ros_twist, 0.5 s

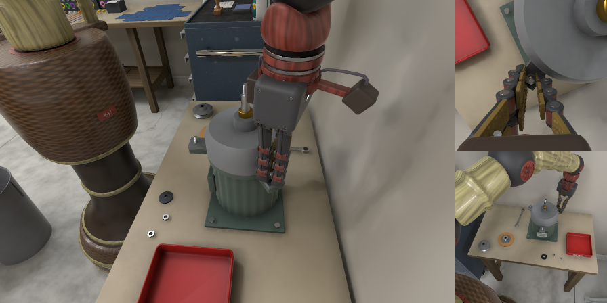R 775 -49 899, -7 5 -100, -9 99 5, 12. Camera 881 -316 1191, -45 60 -66, 83 55 -6

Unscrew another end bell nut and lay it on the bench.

twist: {linear: {x: 0.001, y: 0.000, z: 0.000}, angular: {x: 0.23, y: -0.06, z: 1.97}}
gripper: {position: 0.009}
